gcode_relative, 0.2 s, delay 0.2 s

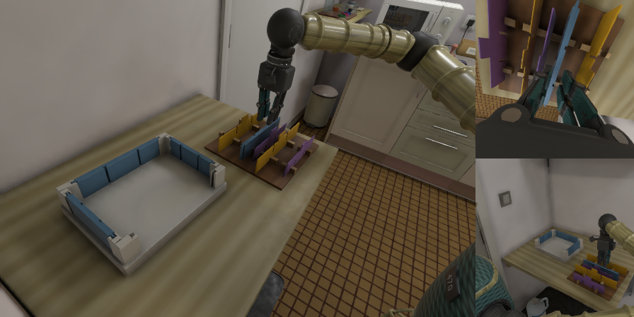R 675 -253 104, 0 0 -100, 100 -6 0, 20. Camera 427 373 471, 36 -69 -63, -84 -53 10

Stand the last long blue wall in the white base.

G91 G1 X-0.1 Y0.9 Z-10.4
